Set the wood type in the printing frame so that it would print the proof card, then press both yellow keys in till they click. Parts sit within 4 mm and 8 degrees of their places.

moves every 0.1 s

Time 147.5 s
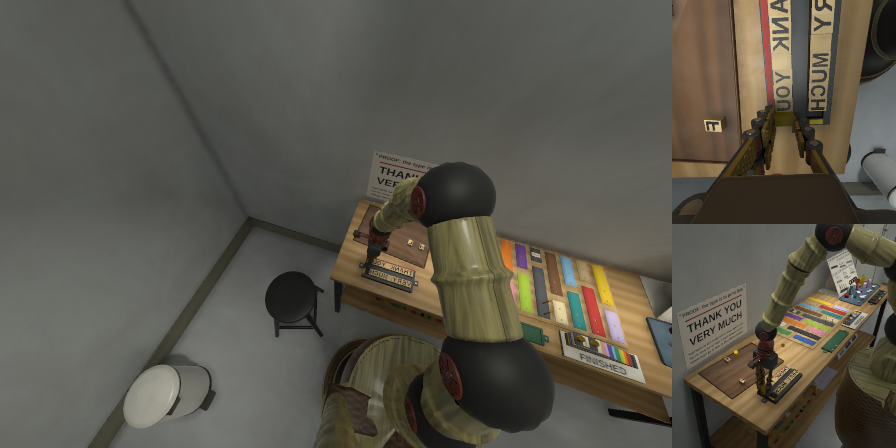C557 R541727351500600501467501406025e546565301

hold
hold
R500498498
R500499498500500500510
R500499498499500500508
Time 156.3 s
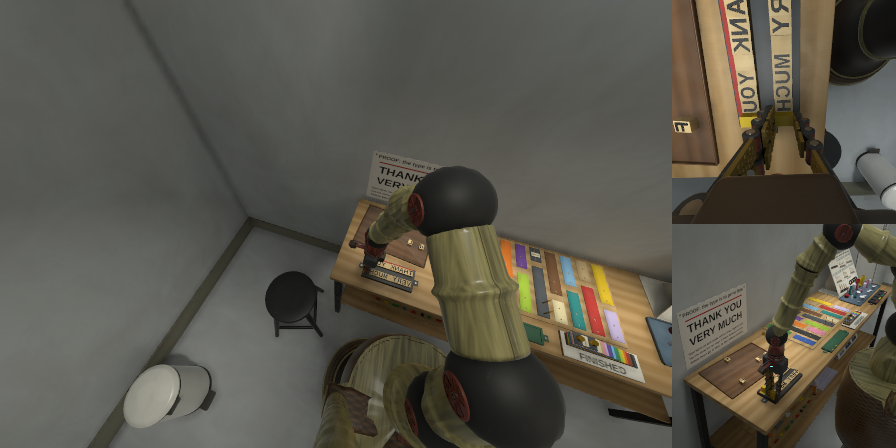C557 R537727341500600500467500406025e543563297

R500499498
R500498498
R500496498
hold
hold
R500497498
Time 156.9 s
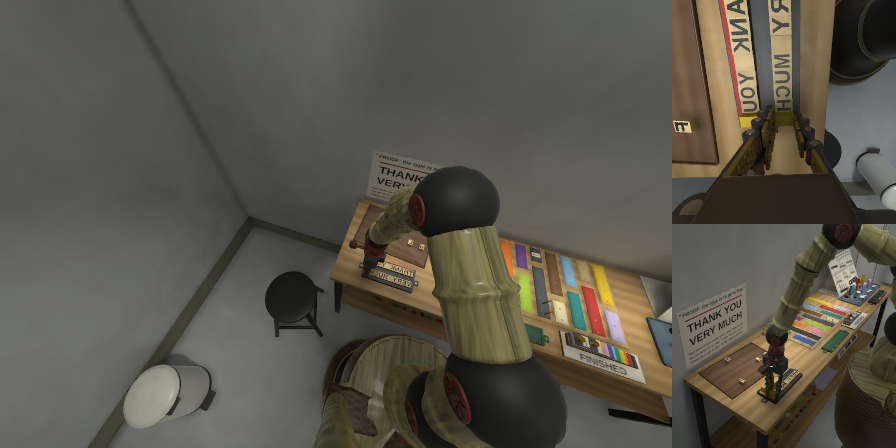C557 R537727340500600500467500406025e543562296

R500499498500500500510
R500499498500500500508
hold
hold
R501497499
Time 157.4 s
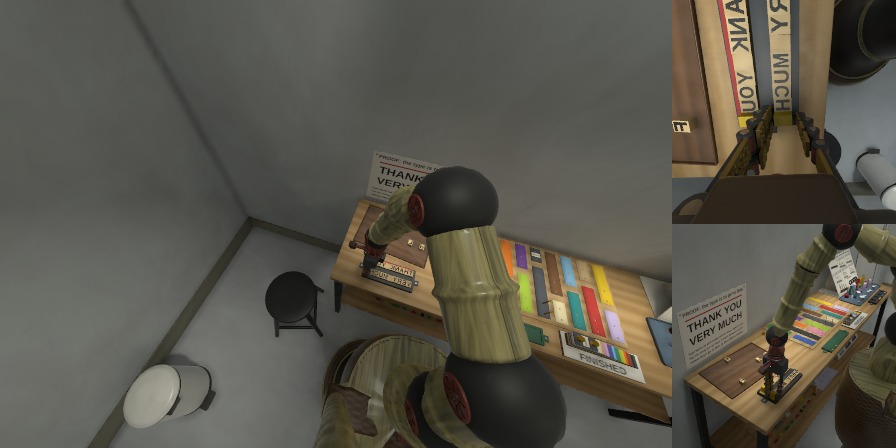C557 R537727340500600500467500406035e544563296

R501486499
R502474499500500500525
R508466498
R516462496500500500540
R531460495500500500540
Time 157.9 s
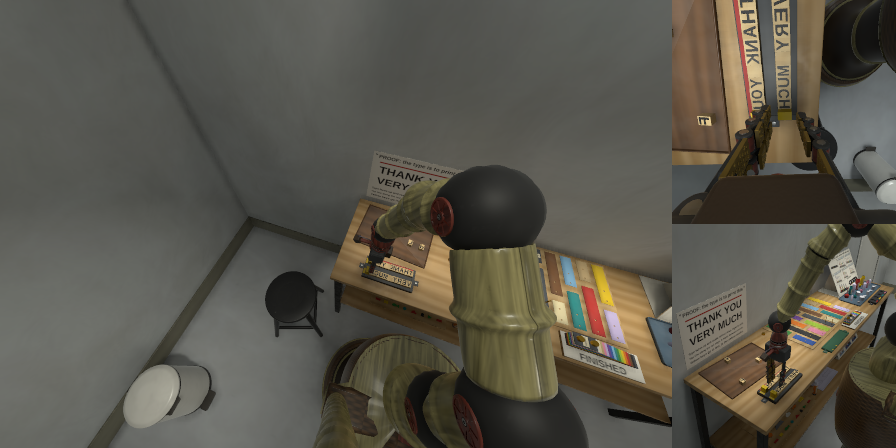C557 R540714339500600501467501406037e547554287

R545460494500500500540
R552466492499500500540
R551474492499500500537
R538484494
R523491496
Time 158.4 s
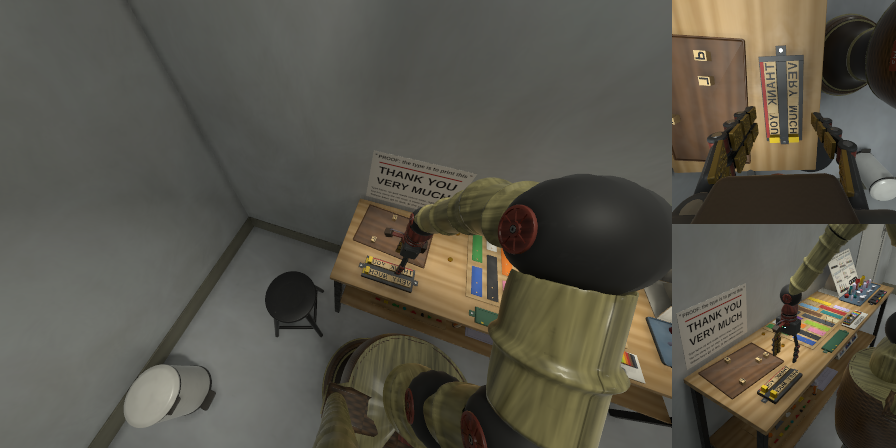C557 R563699337498600501467500406079e557545275

R510495498
hold
hold
hold
R501499499
